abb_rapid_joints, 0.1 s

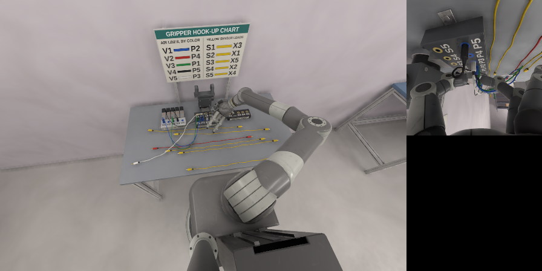R joints 65 93 72 92 144 -57 38, 649 -8 942, 16 66 -73, -96 27 4, 25, tips 0 -25 158, 30 125 157, 0 23 160, -30 124 157. Torso joints 910. Base. Camera 8 146 1763, 51 -8 -86, -15 -99 0
MoveAbsJ [65.1,92.8,72.3,92.4,143.9,-57.2,38.3], vmax, fine, tool0;
g_MoveTo 24.6;
Set_thumb [0.0,-25.2,157.9];
Set_index [30.3,125.1,156.7];
Set_middle [0.0,22.7,159.9];
Set_ring [-30.3,124.4,157.3];
Set_torso [909.7];
Set_base [0.0,0.0,0.0];

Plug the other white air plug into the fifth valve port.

MoveAbsJ [67.3,89.8,74.3,93.8,147.4,-60.4,39.2], vmax, fine, tool0;
g_MoveTo 24.5;
Set_thumb [0.0,-25.3,157.7];
Set_index [30.3,124.2,157.5];
Set_middle [0.0,22.9,159.7];
Set_ring [-30.3,124.1,157.6];
Set_torso [905.0];
Set_base [-0.2,0.0,0.0];
